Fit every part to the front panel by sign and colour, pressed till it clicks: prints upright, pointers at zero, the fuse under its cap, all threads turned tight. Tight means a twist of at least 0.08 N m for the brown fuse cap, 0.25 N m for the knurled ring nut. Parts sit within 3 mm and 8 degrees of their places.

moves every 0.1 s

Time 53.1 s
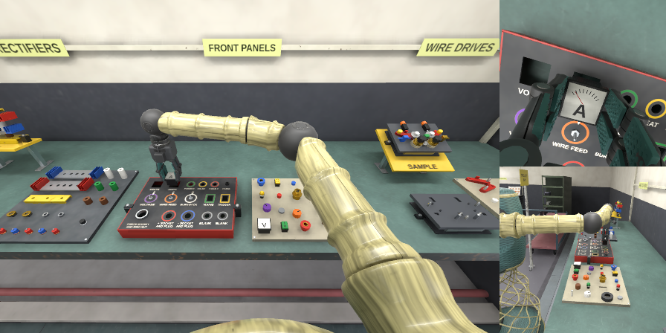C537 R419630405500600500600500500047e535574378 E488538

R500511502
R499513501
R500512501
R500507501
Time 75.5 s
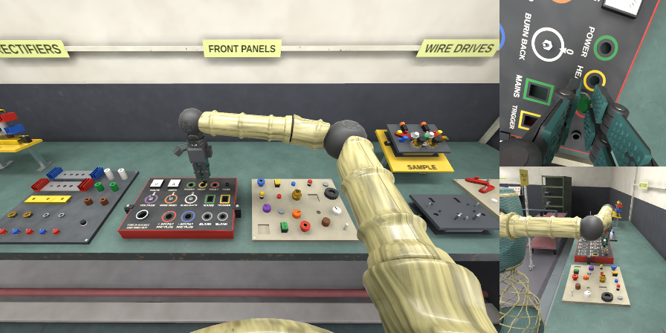C537 R450628402501600499499501600016e569574378 E488538

R454505512e459496503
R463509510e468498501
R478512507e482503501
R490513505
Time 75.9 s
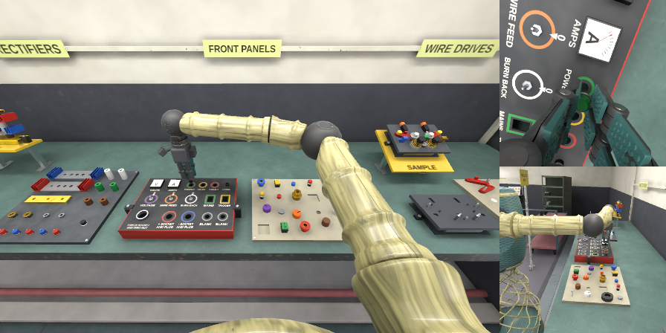C537 R436632405501600500499500600016e553576379 E488538

R497511502
hold
hold
hold
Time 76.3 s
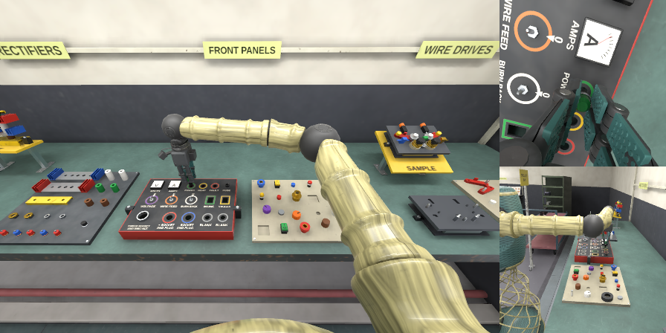C537 R436634405500600500499500600016e552577379 E488538

hold
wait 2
R501502501
hold
hold
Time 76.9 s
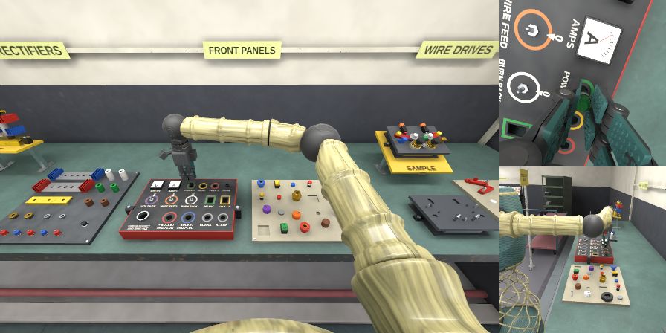C537 R436634405500600500499500600016e552577379 E488538

hold
R499504501
R499506501
R499509501
R499511501
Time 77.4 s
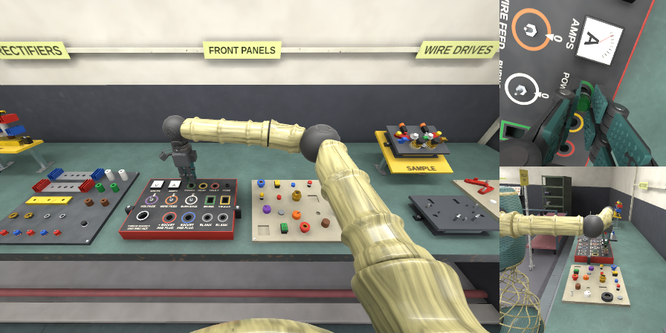C537 R436636405501600500499500600016e552577379 E488538

R499508501
R499505501
hold
hold
R500502501
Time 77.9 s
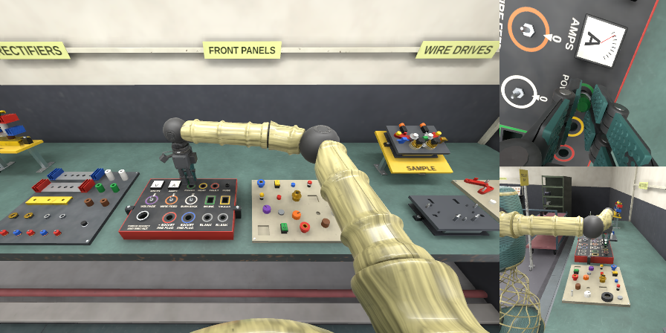C537 R436637405501600500499500600016e552578379 E488538

R500503501
R500507501
R499511501
R499514501
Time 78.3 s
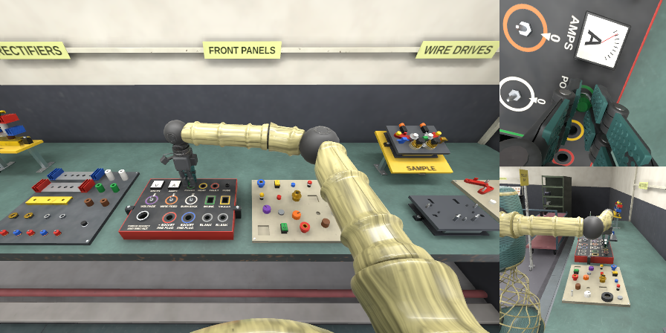C537 R436640405500600500499500600016e552579379 E488538

R500514501
R500514501
R500518502
R500519502
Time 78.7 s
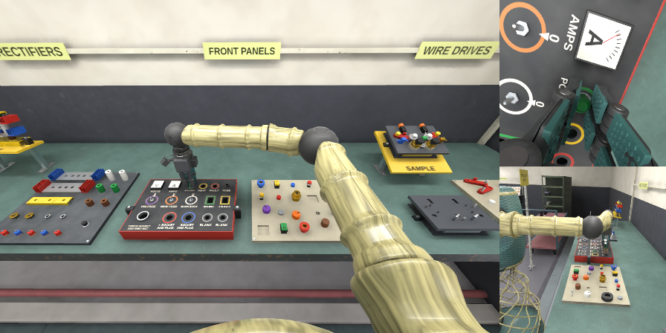C537 R435641406500600501499499600016e551579380 E488538

hold
hold
R500511502
R500505502
R500502501
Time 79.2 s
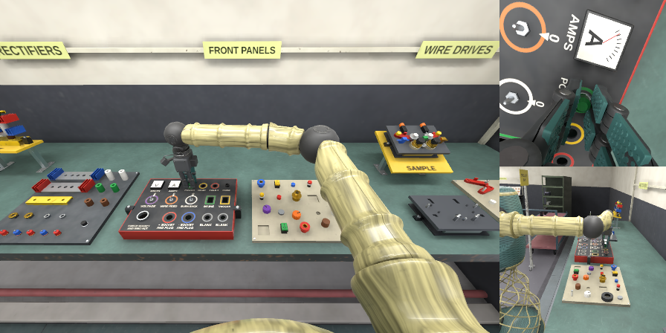C537 R436641405501600500499500600016e552578379 E488538

R500500501
hold
hold
R500500501499500500512
hold
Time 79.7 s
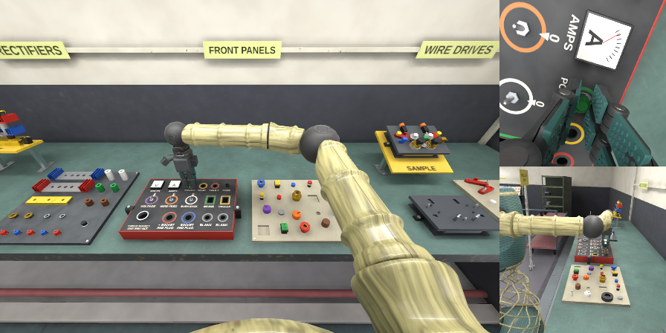C537 R436641405500600500499500600022e552578379 E488538

hold
R499502501500500500500
hold
hold
hold
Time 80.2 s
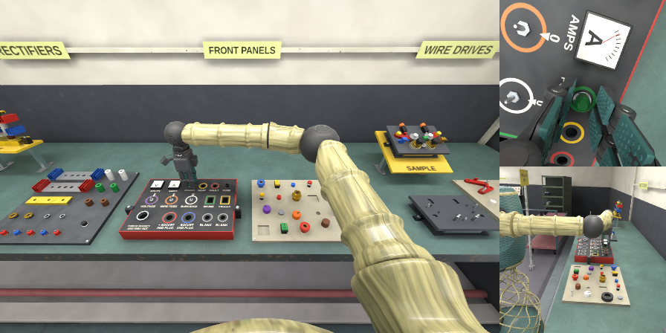C537 R436641405500600500499500600028e552578379 E488538

R500494501e504503501
R503487501e507500500
R517487499e520494500
R532490496
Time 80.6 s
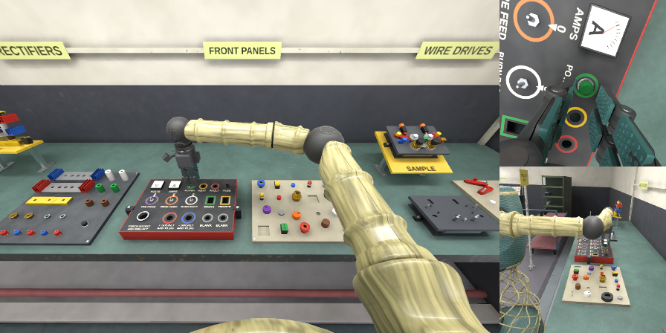C537 R441636404500600500499500600028e556579379 E488538

R544495495e547494497
R550500494499500500508
R551503494e554498492
R552503494e555497489
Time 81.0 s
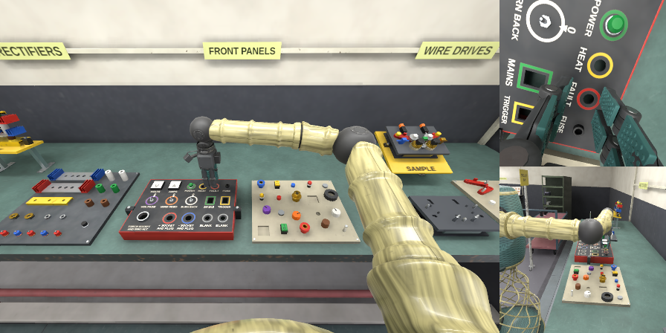C537 R463634402500600500499500600036e577577377 E488538

R552503493e554499487
R552503494e552498485
R552502494e553495482
R552504493
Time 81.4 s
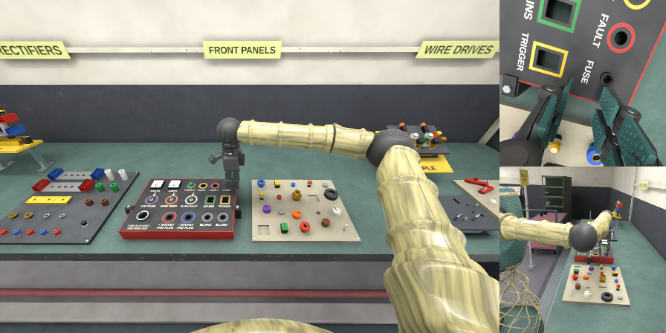C537 R486634398500600500500500600036e599576371 E488538

R552503494e550499478
R551503495e549502476
R545505495e544499476
R538508495e535499479
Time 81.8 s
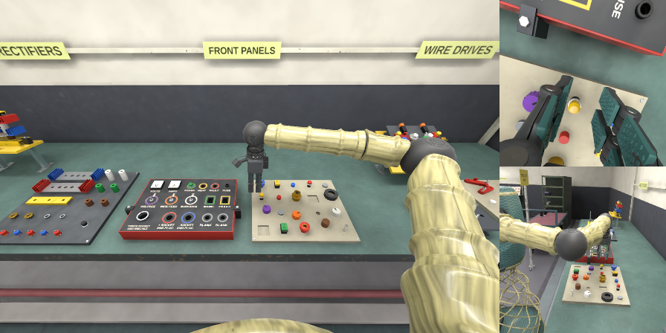C537 R507636396500600500499500600036e619577362 E488538

R525509497e524502485
R513509500
R504508500
R501504501
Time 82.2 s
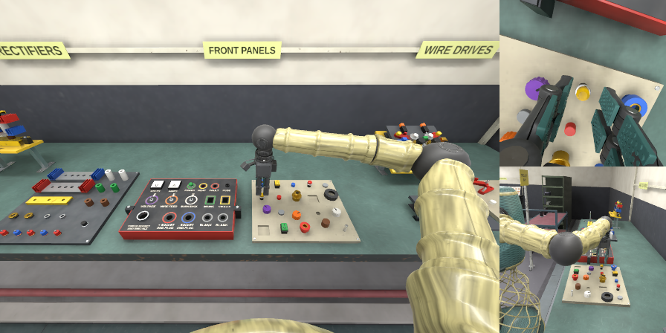C537 R513639395500600500499500600036e626579358 E488538

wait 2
R499502501
hold
R499502501
R498502501
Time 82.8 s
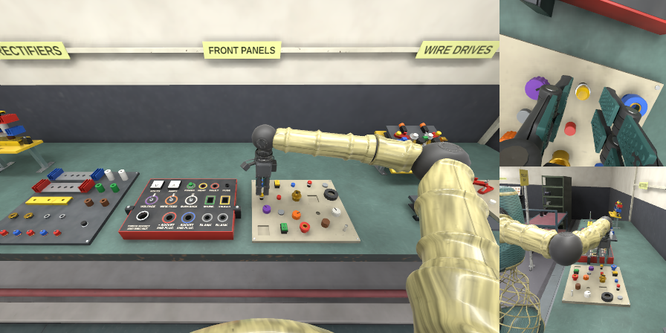C537 R513639395500600500499500600036e626579358 E488538

hold
hold
hold
R500507501
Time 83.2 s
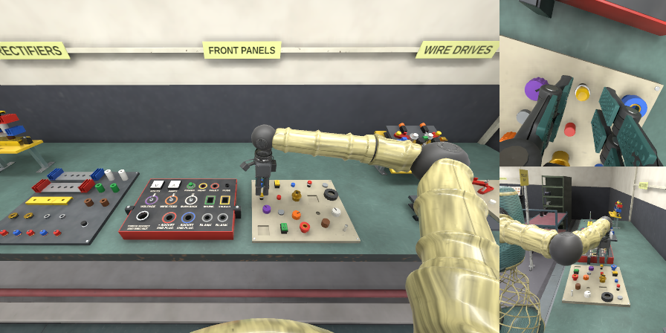C537 R512639395500600500499500600036e625579358 E488538

R500514501
R499517501
R499516501
R499512501
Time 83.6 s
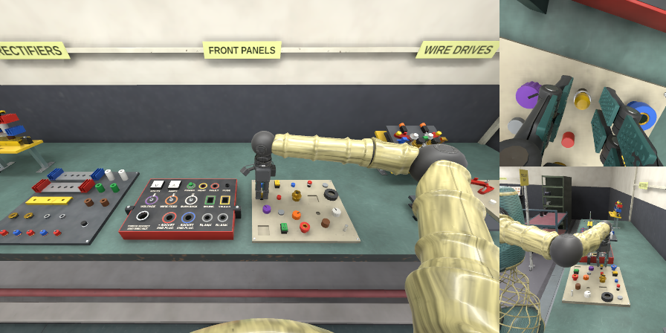C537 R512645395500600500499500600036e625581358 E488538

R500508501
Re504504497
hold
R499502501
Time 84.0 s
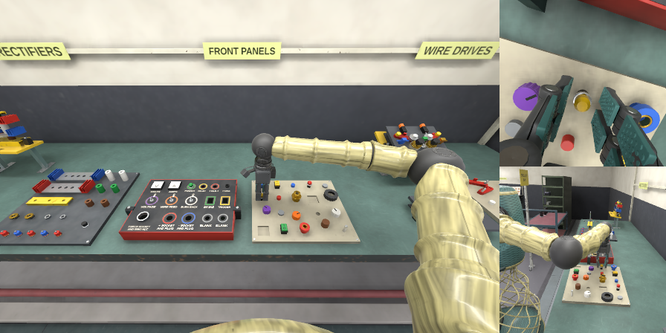C537 R512647395500600500499500600036e625583358 E488538

R499502501500500500464
hold
hold
hold
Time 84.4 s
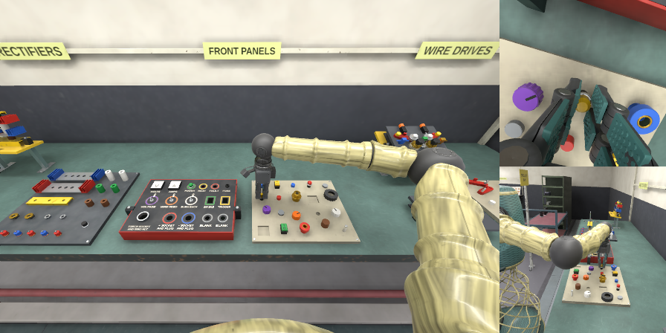C537 R512647395500600500499500600016e625583358 E488538

hold
hold
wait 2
R499494501
R498485501
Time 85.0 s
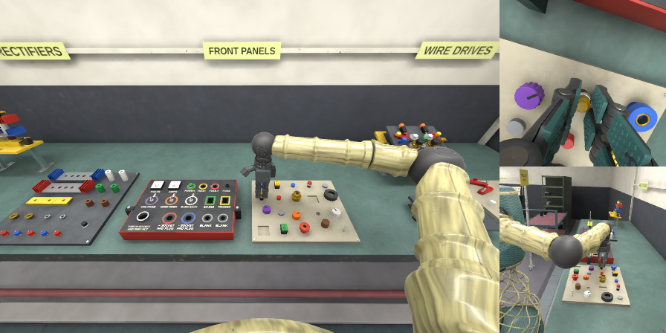C537 R512645395500600500499500600016e625583358 E488538

R492475502
R484470503e491484506
R472474506e479489513
R461483507e469492518
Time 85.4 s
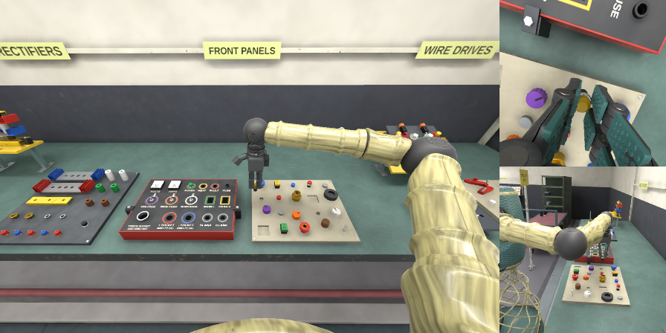C537 R503633397500600500499500600016e619577362 E488538

R455491509e462490520
R453497508e460492519
R453498508e461495517
R453499509e462496515
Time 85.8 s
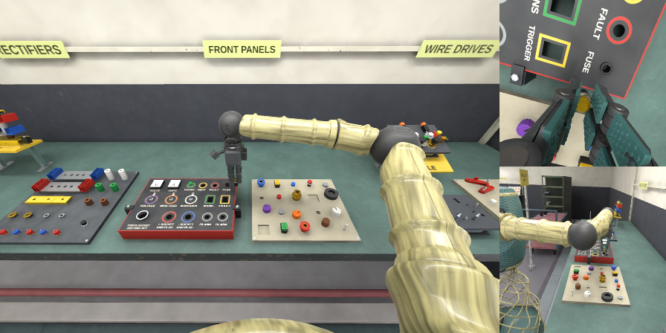C537 R483629400501600499499501600016e601574370 E488538

R453500509e460497514
R453500508e461498512
R453501508e458498511
R454502508e458496509
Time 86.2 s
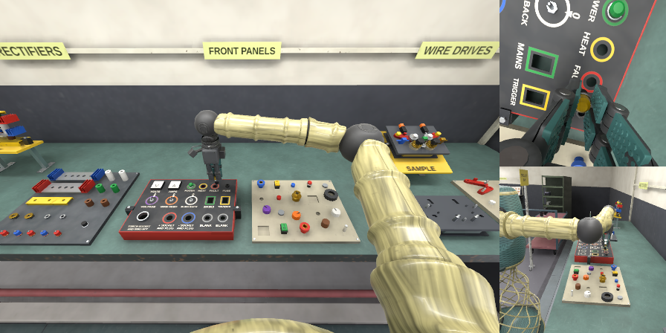C537 R462630403501600499499501600016e581575376 E488538

R458505508e462498507
R464509507e469501504
R477513505e483501502
R489515503e495504502
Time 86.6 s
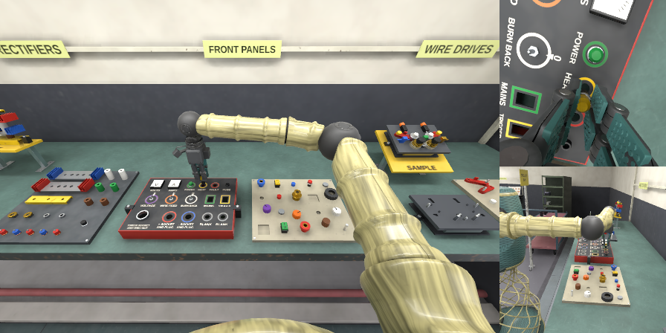C537 R449632405501600499499501600016e566575379 E488538

R497508503
R499505501
hold
hold
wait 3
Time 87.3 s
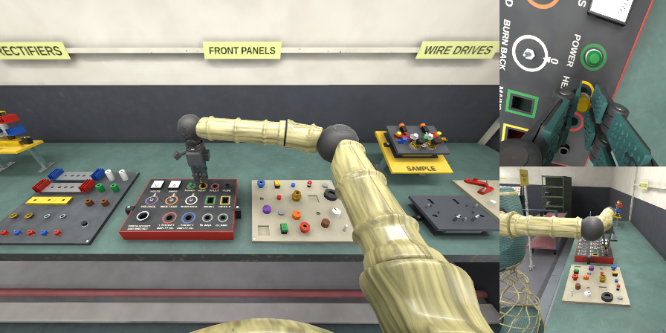C537 R449634405500600500499500600016e565577379 E488538

R501501501
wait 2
R499502501
hold
R499503501
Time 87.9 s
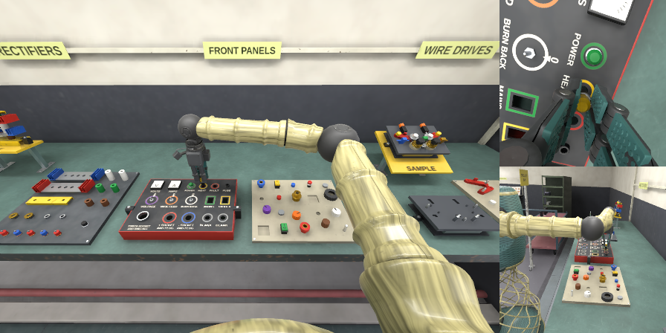C537 R449634405500600500499500600016e565577379 E488538

R499505501
R499508501
R499511501
R499510501
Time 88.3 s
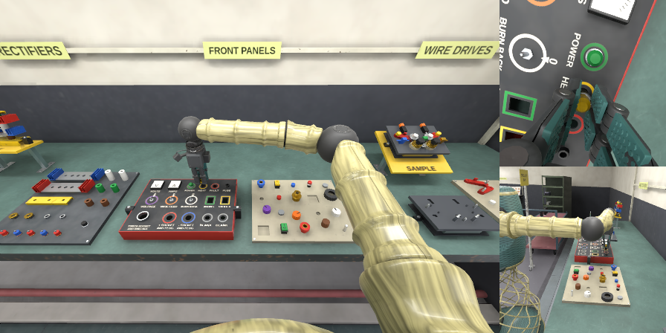C537 R449637405500600500499500600016e565578379 E488538

hold
hold
hold
R500507501e504502500
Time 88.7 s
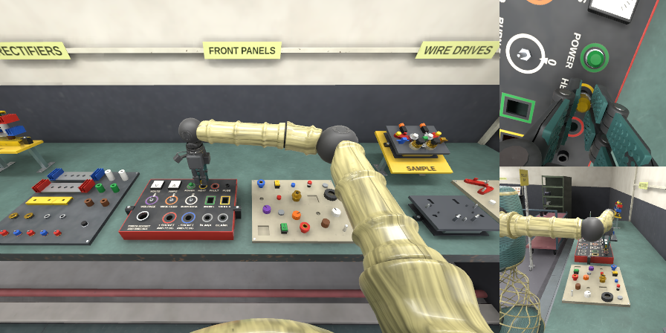C537 R449638405500600500499500600016e565578379 E488538

R500512501e504504500
R500515501
R499513501
R500513501
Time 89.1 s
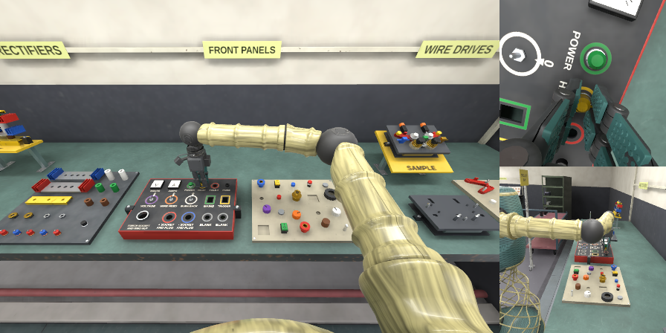C537 R449641405500600500499500600016e565579379 E488538

R500518501
R500519501
hold
hold
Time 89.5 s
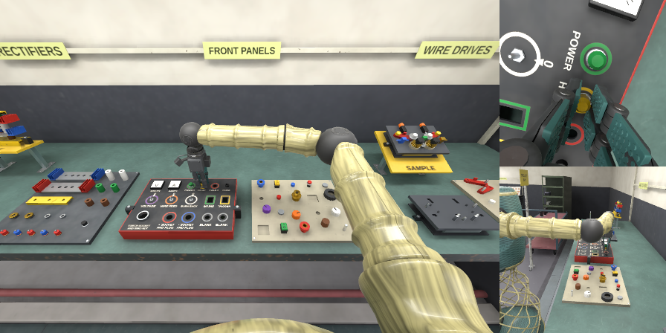C537 R449641406500600500499500600015e565579379 E488538

R500511501e504504501
R500504501e504502501
R500501501
R500500501
hold
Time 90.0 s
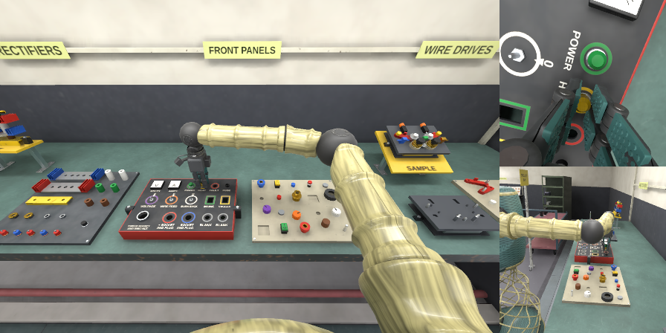C537 R449641405500600500499500600015e565580379 E488538

hold
R499500501500500500513
hold
hold
hold
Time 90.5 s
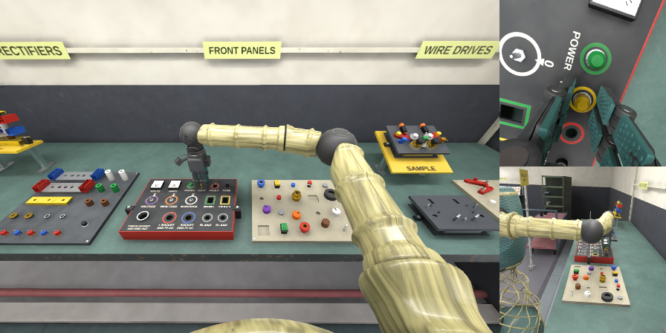C537 R449641405500600500499500600029e565580379 E488538

R500502501
hold
hold
hold
R500494501
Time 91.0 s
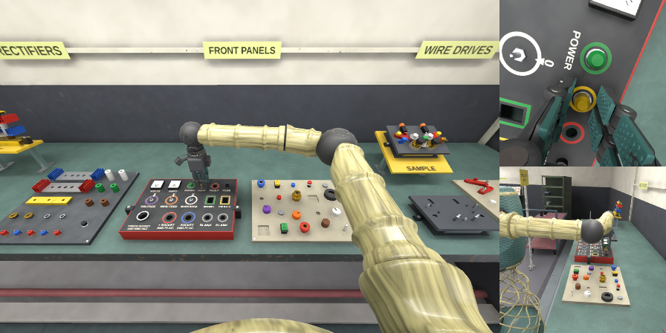C537 R449641405500600500499500600028e565580379 E488538

R503487501
R516486502e518490498
R531491503e532496496
R543496505e543495492
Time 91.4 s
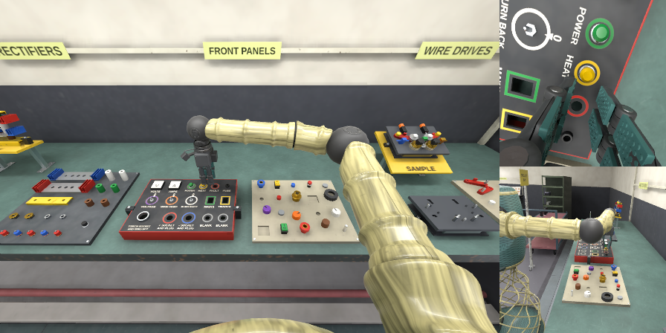C537 R459635406500600500499500600029e572578378 E488538

R548500505500500500508
R550503504
R549500505e547500487
R549503505e547506485
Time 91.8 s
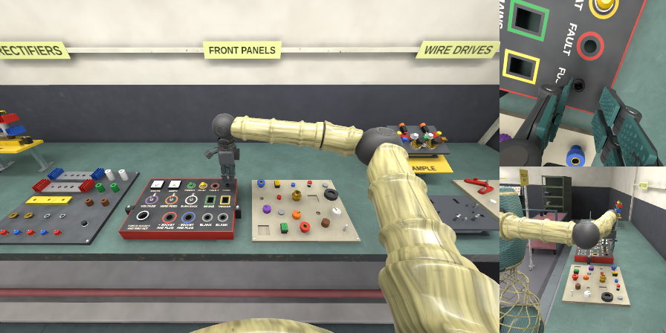C537 R481635408500600501499499600036e592577374 E488538

R550504506
R550504504e546498481
R549502504e543500480
R549503505e543498478
